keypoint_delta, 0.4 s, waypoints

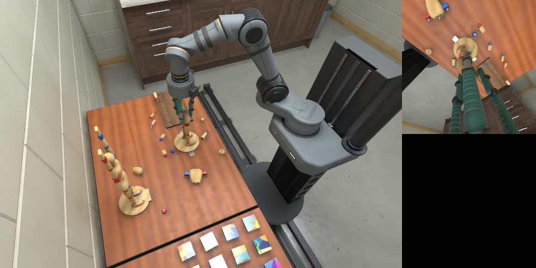R -72 718 649, 0 100 -2, -93 -1 -38, 48. Base. Camera 920, 0 79 61, 100 0 0

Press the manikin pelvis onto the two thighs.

R500506498492500501508500507 B500501500
